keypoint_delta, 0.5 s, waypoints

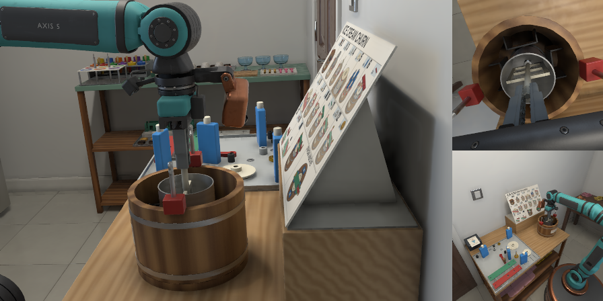R -95 285 810, -1 100 0, 9 0 100, 9. Camera 1284, -2 32 95, 100 7 0

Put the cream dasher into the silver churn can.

R500504499497500466503499539
